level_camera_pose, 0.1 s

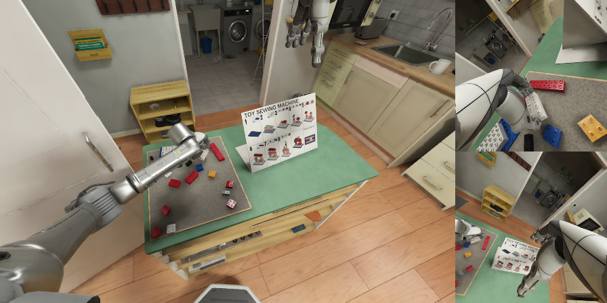R 168 147 442, 0 100 0, -11 0 99, 104, tips 9 -10 133, 25 112 135, 6 113 135, -11 113 131. L -123 661 593, 1 100 0, -32 0 -95, 57, tips 13 -15 134, 26 -88 135, 7 -88 135, -11 -47 60. Base. Camera 737, 0 74 67, 100 0 0
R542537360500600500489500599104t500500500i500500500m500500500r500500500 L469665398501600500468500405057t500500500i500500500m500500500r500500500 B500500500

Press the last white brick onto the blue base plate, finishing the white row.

L456667406500600500490500400043t504461490i497521497m500520495r500501500
